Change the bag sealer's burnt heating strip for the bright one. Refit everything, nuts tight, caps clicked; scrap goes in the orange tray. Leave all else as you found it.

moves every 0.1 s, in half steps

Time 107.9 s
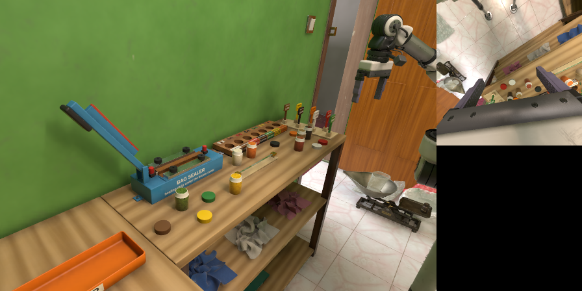C524 R626558475500600499412499453110e704544482

hold
R500494500
R500482500e500482500
R500466500e500464500
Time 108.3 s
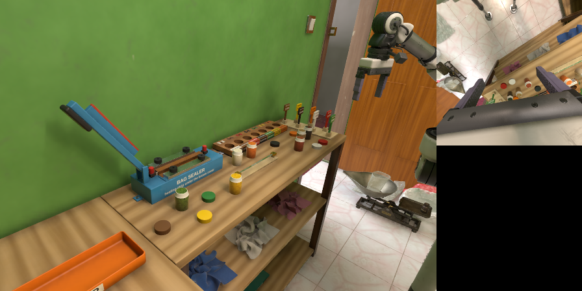C524 R626555475500600499412499453110e703542482

R500452500e500454500
R500448500e496454499
R500456500e498458500
R500458500e500458500
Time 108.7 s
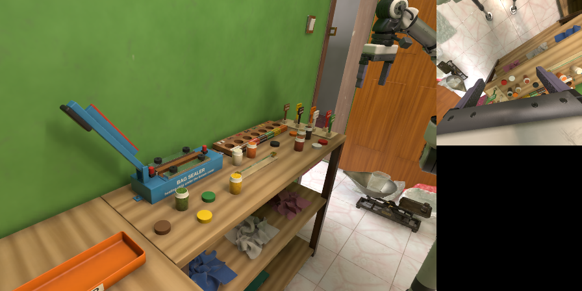C524 R626545475500600499412500453110e703533482

R500462500e502460500
R500474500e504466501
hold
hold
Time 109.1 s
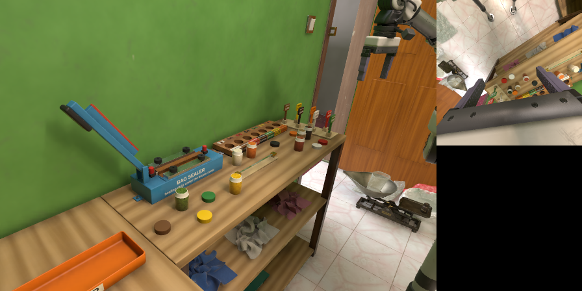C524 R626540475500600499412499453110e704526482

hold
hold
hold
B500501501
B503505507
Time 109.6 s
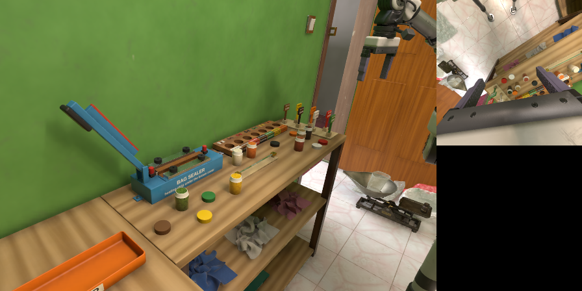C524 R625540474500600499412499453110e703526482

B506513516
B510521526
R496500499 B513529535
B515534542
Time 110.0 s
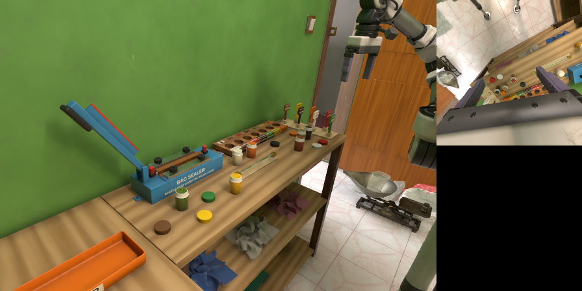C524 R605540468500600499416499445110e686526482

B516537546
B517538548
B517538547
B516536544
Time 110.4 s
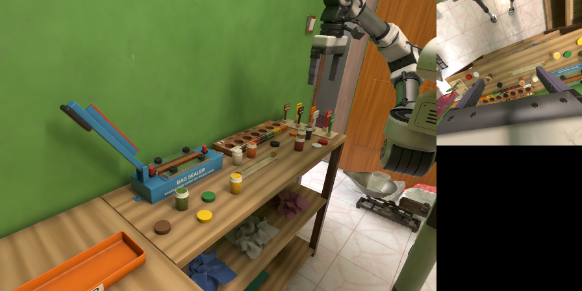C524 R573540452500600499425500434110e651526478

B514531539
B512525532
B509519524
B505511514
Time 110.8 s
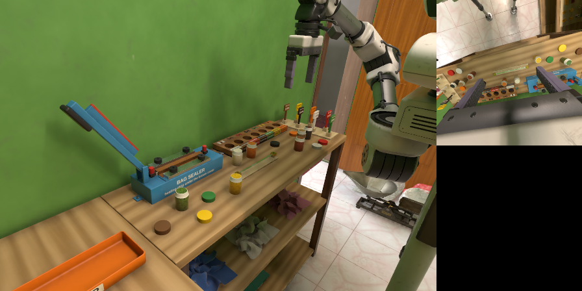C524 R554540441500600499431500427110e627526473

hold
hold
hold
hold
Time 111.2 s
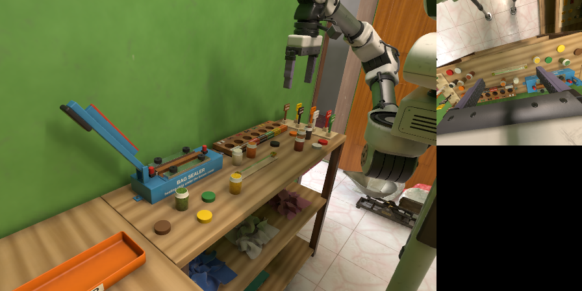C524 R555540440500600499431499427110e626526472

hold
hold
hold
E486506
E459517
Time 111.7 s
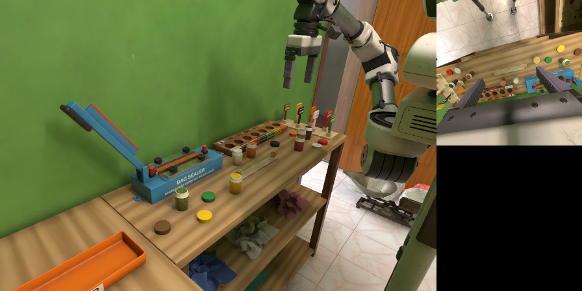C524 R554540440500600499432499427110e626526472

E425530
E398542
E384547
E389545
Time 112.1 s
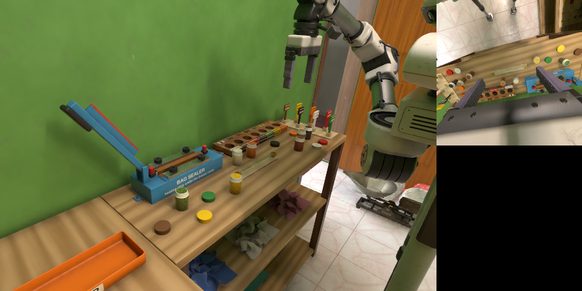C524 R554540440500600499432499427110e626526472

E412536
E447522
hold
hold
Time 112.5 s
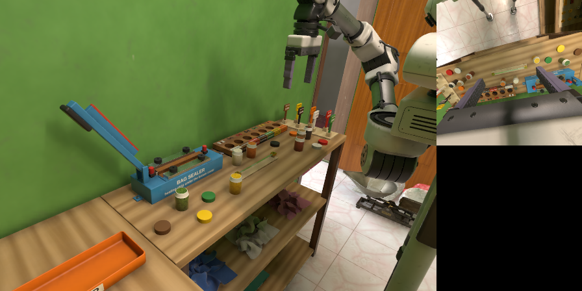C524 R554540440500600499432499427110e626526472

hold
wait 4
R499500498
R498502497498504501500
R493504492495506503500
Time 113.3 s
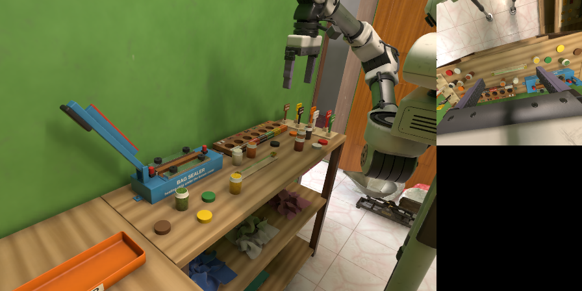C524 R554540440500600499431499428110e626526472

R491506489492508502500
R487508487489512504500
R484510481487516505500e500510507
R482512478484518505500e498512508
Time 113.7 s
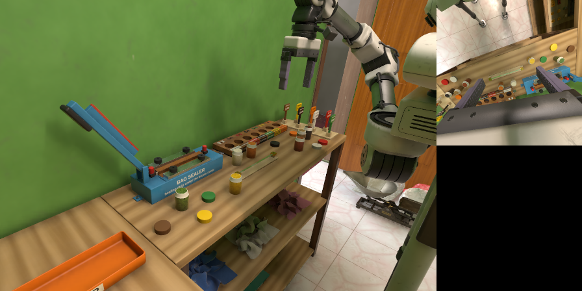C524 R552542437496600491425491435110e626527473

R479512473481522504500e500512507
R477510469477526504500e500512507
R475508466474528504500e501514509
R473508463472530503500e501514509
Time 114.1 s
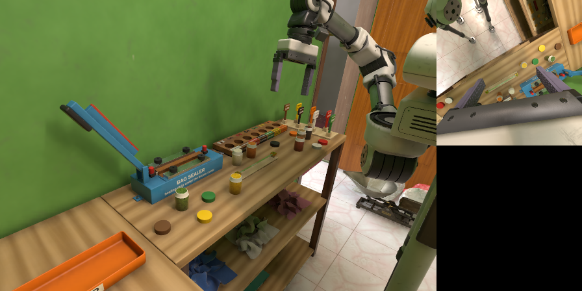C524 R547544430490597476414480452110e626529474

R471506459468534501500e502516511
R470502457462538499500e502518511
R468498454458540497500e502520511
R467494452456542493500e500520512
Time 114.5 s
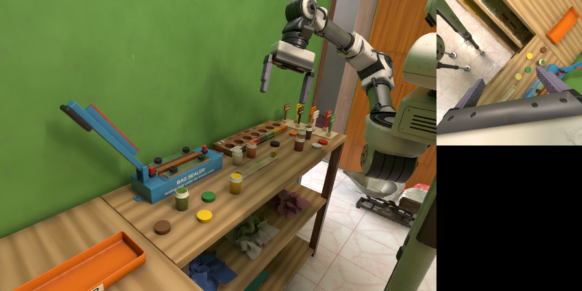C524 R540545421482587455405472485110e626533476

R465490453453546488500e500522512
R463484454449548484500e500524512
R463478457444548480500e500526512
R460472461438548474500e501526513
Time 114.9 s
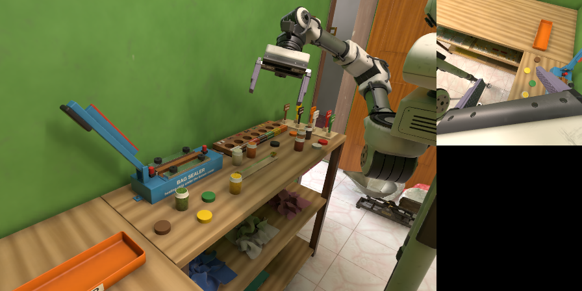C524 R532541411471569433405487527110e626538479

R459468466435548469500e501526513
R456464473432548464500e500526512
R455460480427546460500e500530512
R453458488424544455500e498532513
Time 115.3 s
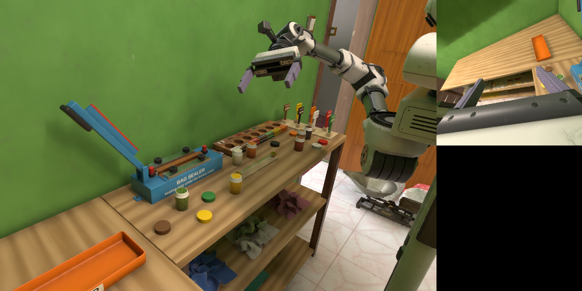C524 R522533405459539417423534554110e625543481

R451458499421542450500e498532513
R447460513417540447500e500532512
R446464523413538445500e500534512
R445472533408534441500e497534511
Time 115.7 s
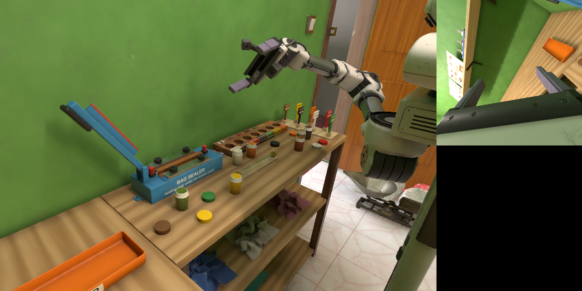C524 R511524407442506419463587533110e625550484

R444480538405528438500e495530510
R444492538399524432500e492522507
R443510525394518424500
R444528501398508419500
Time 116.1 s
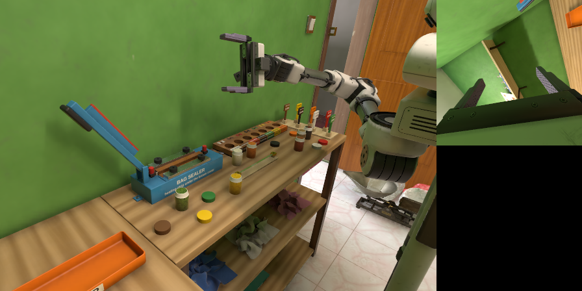C524 R498523414426484435514591461110e623554486

R450544474409500419500
R457556460421498419500
R466566455428500419500
R473576455433504419500
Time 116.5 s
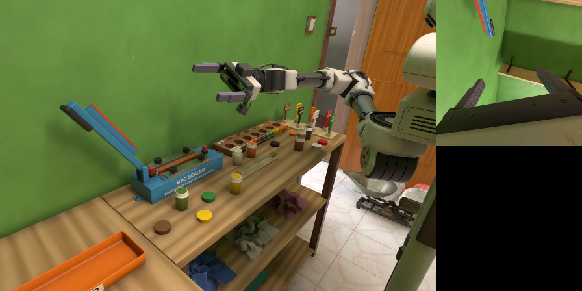C524 R489534407418494442554529421110e615547485

R479586457435508418500e464456487
R483590464438516416500e462462488
R487590475442524416500
R489588490448534417500e460474487
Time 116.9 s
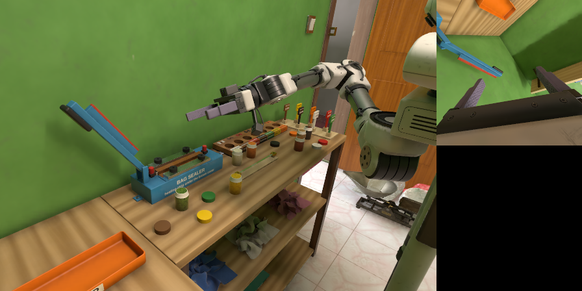C524 R484554399417521449539456419110e606539482

R494580501456540419500e457484491
R502568508465542423500e456492493
R517560506474540429500e457498495
R533556501479536433500e460502496
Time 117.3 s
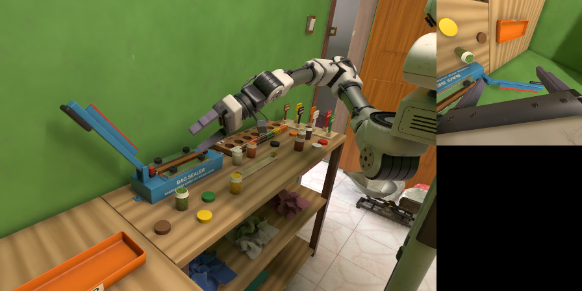C524 R485570400426555462481428433110e597537481

R546550498482534434500e463502497
R557544494486530434500e462502495
R568538489491526438500e462506495
R577528489496524439500e464504494
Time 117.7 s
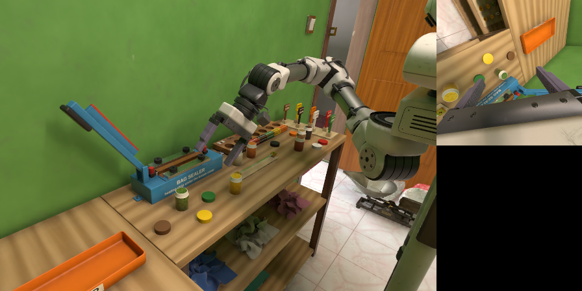C524 R497580398452582469434443451110e589538480

R579518492499522440500e466502494
R578510498501522443500e471500494
R570502512504526449500e480498493
R556494534508536455500e491494493
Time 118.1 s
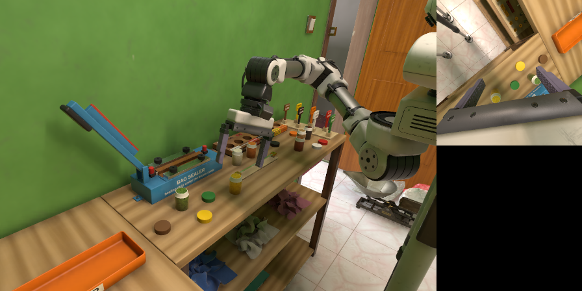C524 R514582398485596475409477465110e583538479

R533490555511546463500e505490497
R511490568512554474500e515486498
R498492574513556483500e521486497
R493492574514552489500e524486497
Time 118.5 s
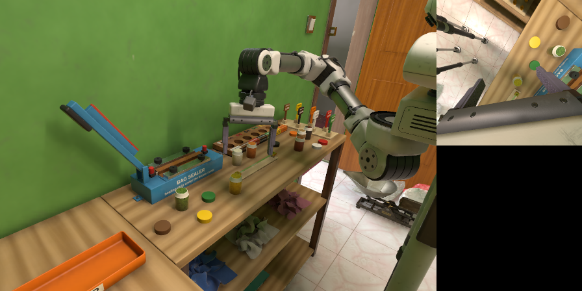C524 R518580412499599485400499502110e586536478

R492492572515548493500e524484497
R492492568512546497500e524484497
R494494560511542498500e522488498
R496494551511534498500e517490497
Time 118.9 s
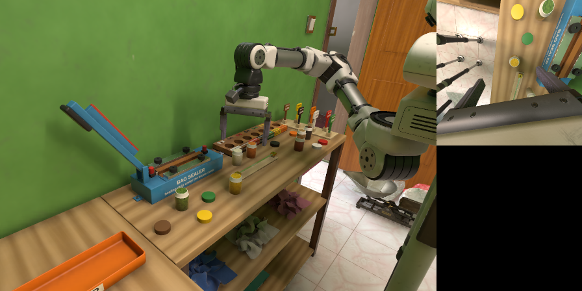C524 R517578426500600494407502536110e592533478

R496494544509528499500
R498496536506524499500
R502496527504518500500
R501498518503512501500
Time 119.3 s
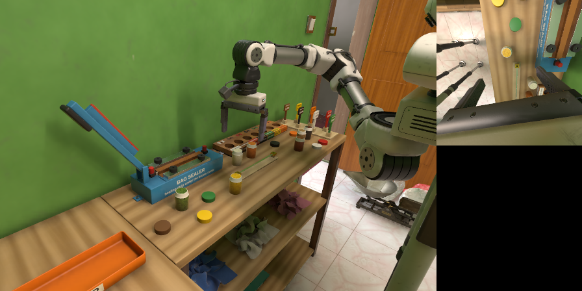C524 R516578434500600499415500553110e595531477

R501498509
R499500503
hold
hold
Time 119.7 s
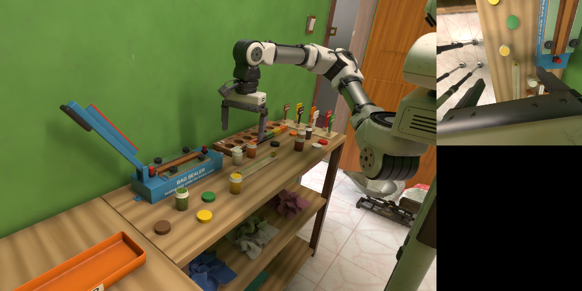C524 R516577436500600500416500555110e596531477

R483492506502502499460e476518507
R463486513502504499460e456528508
R439490523500506500460e446520500
R423494532500508500500e440506489
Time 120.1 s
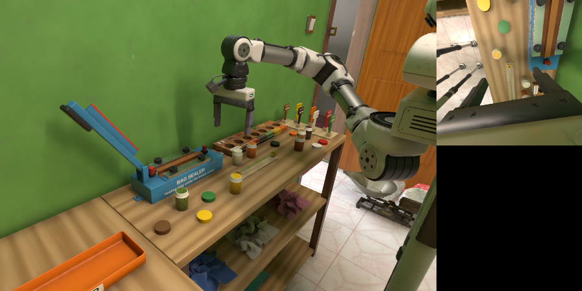C524 R507575439500600500418501558089e588535478

R414502535500508500460e434504483
R411512535501508502460
R419532532503510501467
R432554527503510501500
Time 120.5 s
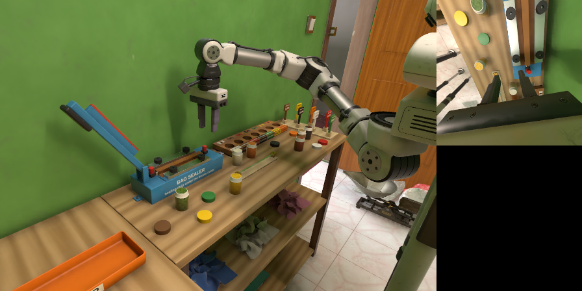C524 R489580447501600500423501563034e573537474

R455570518501510502500
R476576510499508503500e489530509
R490562503501506502500
R498540501
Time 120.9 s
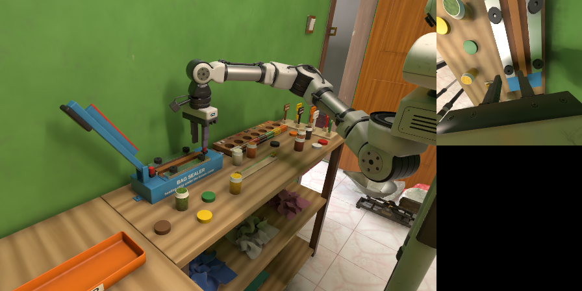C524 R484594448501600501426500568034e569543475

R500520500
hold
hold
R500500500
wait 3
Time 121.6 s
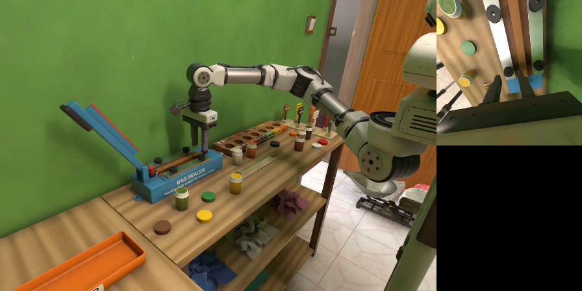C524 R484596449500600501426500568034e569545476

R503514501
R507528503
R507536503
R505536501
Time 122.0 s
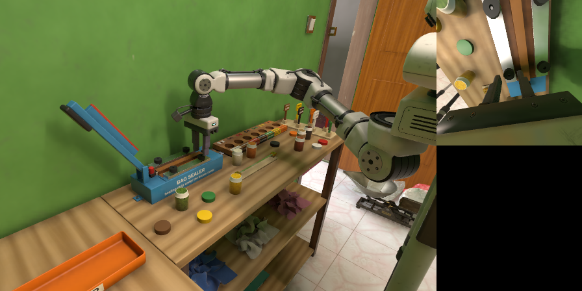C524 R485602449500600501426500568034e570547477

R503532501
R501524502
R500512500
R500504500
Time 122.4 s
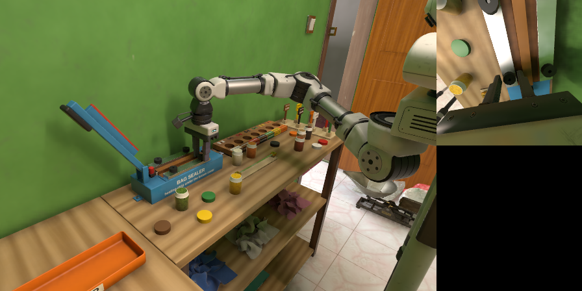C524 R485606449500600501426500568034e570550478

hold
R500500500500500500480
hold
hold
hold
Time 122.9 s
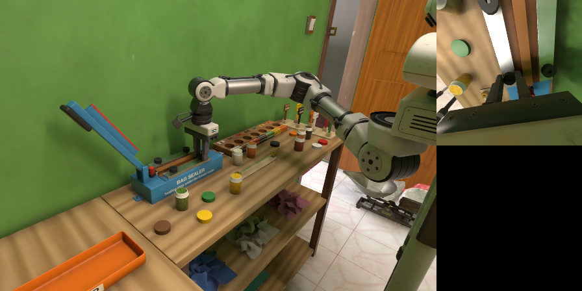C524 R485606449500600501426500568025e570550478

hold
hold
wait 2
R500500500499452498500e501504502
R500500500499402498500
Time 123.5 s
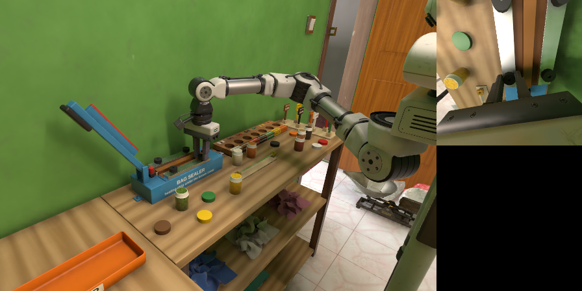C524 R485606449500600501412500548025e570550478

R500500500499384498500e499520505
R500500500498384497500
R498500501500386496500
R498500501500386496500e495520503
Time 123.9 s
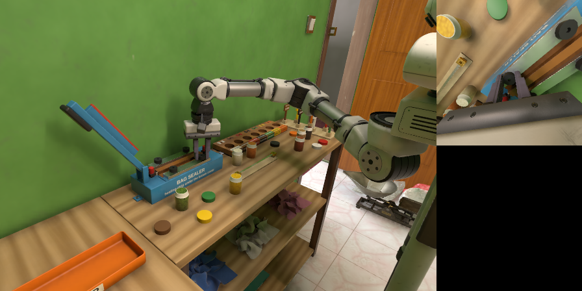C524 R485606449499600500407500464025e570556480

R498500501501384497500
R497500499501384497500e494518501
R497500499500384496500
R497500499501384497500e493514500
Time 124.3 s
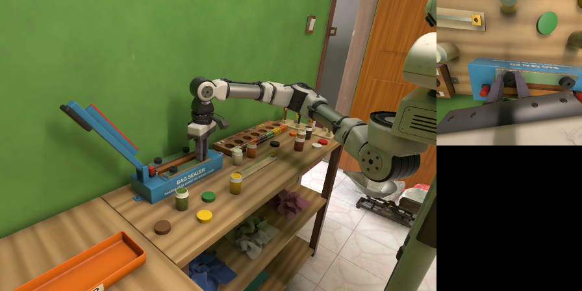C524 R486606449500600500468499405025e569560481

R497500499501384497500
R496500498501384497500e492510498
R496500498501384497500
R496500498499384498500e495510499
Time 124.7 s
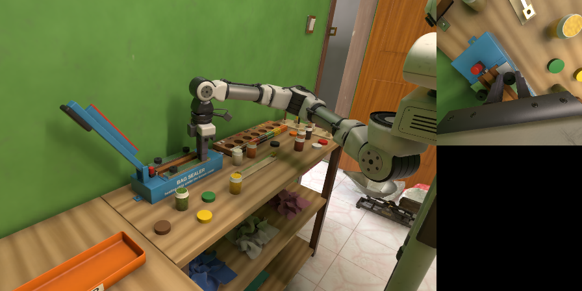C524 R486606450500600500552500414025e568563481

R496500498499384498500
R497500495499384498500e492512498
R497500495499384498500e499490498
R497500495498382497500e501480497
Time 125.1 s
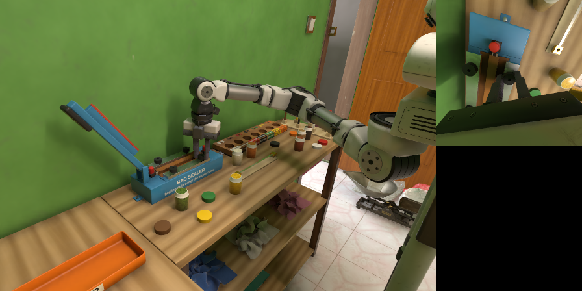C524 R485606450499600500599501485025e568563481

R498500497498382497500
R500500496498384497500e495508499
R500500496498384497500
R500500496500384496500e493500497
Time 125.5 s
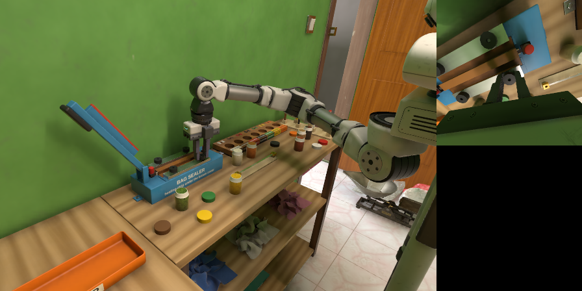C524 R485606450499600500575501566025e568564481

R500500496500384496500e497476495
R501500497500392496500
R501500497501432497500
R501500497501476497500
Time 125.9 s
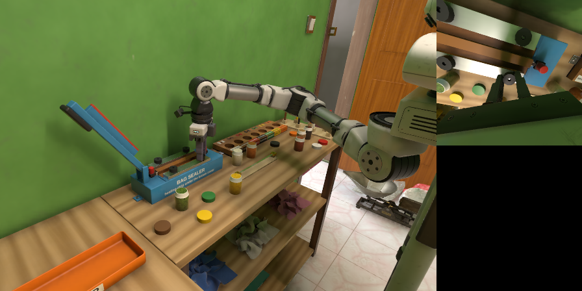C524 R485606449499600500522501598025e568563481

hold
hold
R501500497502500499510
hold
hold
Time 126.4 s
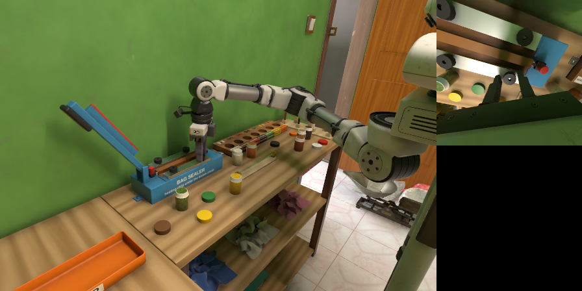C524 R485606449500600500522500598035e568563481

hold
R500500500500526500500e502488499
R500500500500572500500
R500500500501604502500e503482498
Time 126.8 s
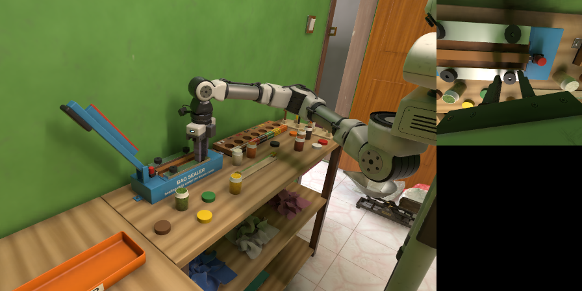C524 R485606449500600500554500584035e568562480

R500500500501614502500
R501498502501616502500e503482498
R500500500499616503500
R500500500499616503500e506482499
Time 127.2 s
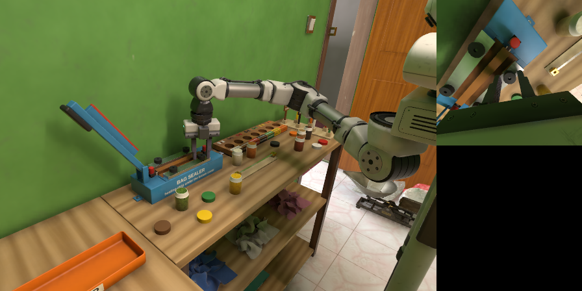C524 R485606449500600500599500513035e569558480

R500500500501616502500
R500498500501616502500e504474495
R500500500499616503500
R501500502499616503500e505480497
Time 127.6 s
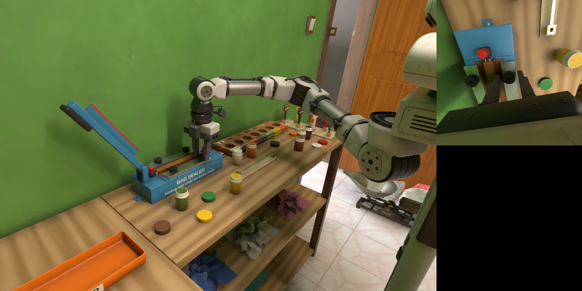C524 R485606449499600500573500432035e570554479

R501500502500616500500e503474493
R500500500501616502500
R500500500501616502500e505472492
R500500500499616503500
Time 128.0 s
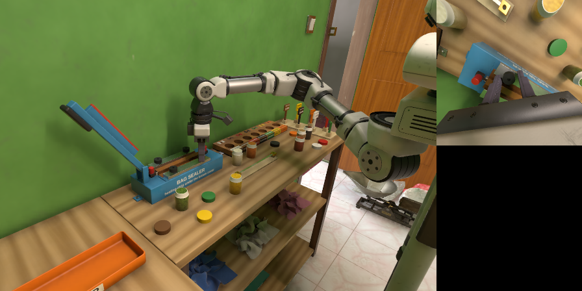C524 R485606449500600500495500400035e571548478

R498498501499616503500e500500500
R500500500501614502500
R500502500501614502500e498506501
R500500500501616502500
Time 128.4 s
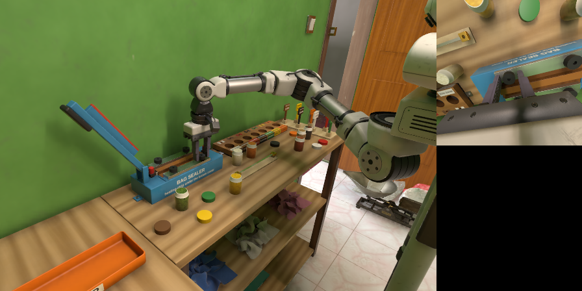C524 R485606449500600501421500439035e570548478

R500500500499616503500
R500498500499616503500e500500500
R500500500501616502500e499508503
R500500500501590502486
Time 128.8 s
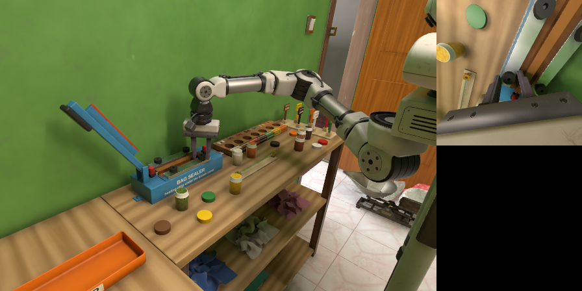C524 R485606449500600500402500520035e570548478

R500500500501544502500
hold
R500500500
hold
hold
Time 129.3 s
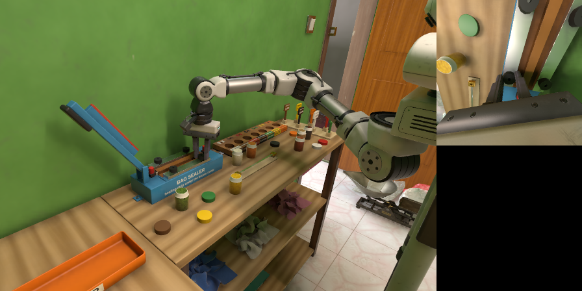C524 R485606449500600501405500530025e570547478

R500500500499474498500
R500500500499428498500
R500500500499394498500e497522507
R500500500499386498500
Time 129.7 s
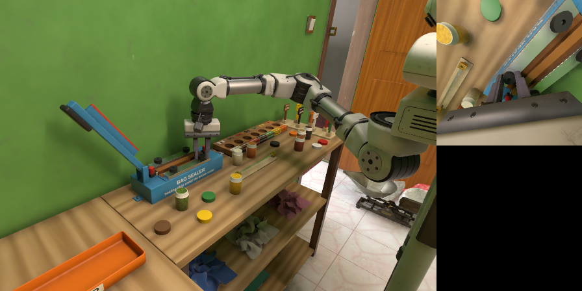C524 R485606449499600500404499474025e570551479

R500500500501384497500e496522505
R499500498500384496500
R499500498500384496500e495522503
R499500498501384497500
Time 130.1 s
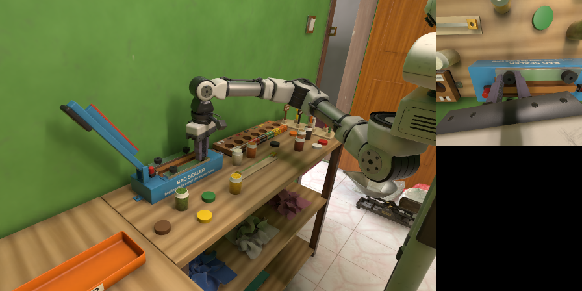C524 R485605449500600500458500409025e570556480

R499500498499384498500e497516502
R499500498499384498500
R499500498499384498500e497516502
R499500498499384498500
